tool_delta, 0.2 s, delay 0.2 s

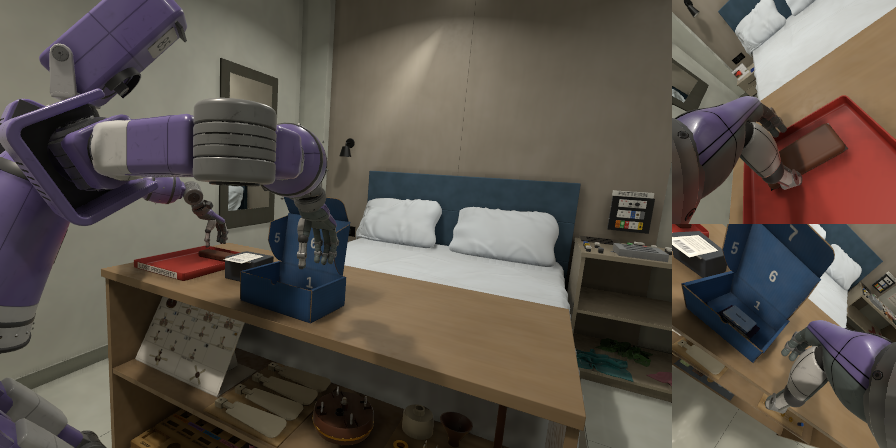R -43 211 823, -3 100 -8, 40 8 91, 68, tips 15 5 125, 21 88 125, 4 88 125, -12 89 122. L -453 322 1459, 0 100 -1, -44 0 -90, 67, tips 15 -5 124, 21 -88 125, 4 -88 125, -12 -88 122. Base. Camera 1192, 1 15 99, 100 -6 0

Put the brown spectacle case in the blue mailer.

R500500500500500500501t500500500i500500500m500500500r500500499 L506498545500500500501t500500500i500500500m500501500r500501500 B500500500
